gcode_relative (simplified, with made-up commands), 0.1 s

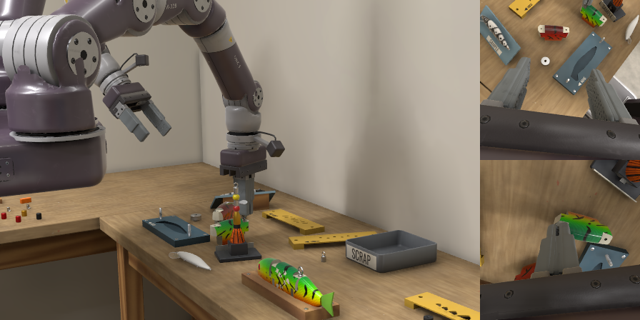R 473 108 67, -1 1 -100, -86 -51 0, 2. L 371 353 200, 41 -57 -71, -82 -58 -1, 71. Base. Camera -142 -1259 446, 40 90 -18, 91 -41 -3

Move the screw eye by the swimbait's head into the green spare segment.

T1 G91 G1 X0.0 Y0.0 Z-0.8 A-0.1 B0.2 C0.0 S21.8
